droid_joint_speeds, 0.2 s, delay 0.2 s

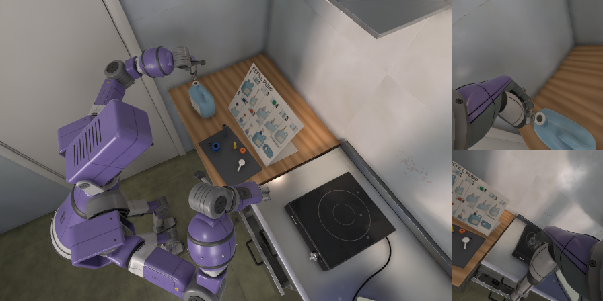R joints 114 51 -35 112 -109 115 -137, 490 -248 1157, 0 0 -100, 100 0 0, 96, tips 15 -12 123, 21 106 124, 4 106 125, -13 107 122. L joints 128 64 -83 91 55 -105 88, 549 451 1030, 0 0 -100, -33 -94 0, 8, tips 15 -35 124, 24 -58 125, 6 -57 125, -10 -42 59. Torso joints 370. Base. Camera 385 -422 1870, 15 44 -88, 92 -40 -5

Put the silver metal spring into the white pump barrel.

[0.00, 0.00, 0.00, 0.00, 0.00, 0.00, 0.00, 0.00, 0.000, 0.000, 0.000, 0.000, 0.000, 0.000, 0.000, 0.000, 0.000, 0.000, 0.000, 0.000, -0.17, 0.04, -0.01, 0.04, -0.03, 0.14, 0.10, 1.00, 0.000, 0.000, 0.000, 0.000, 0.000, 0.000, 0.000, 0.000, 0.000, 0.000, 0.000, 0.000, 0.000, 0.000, 0.000, 0.00]
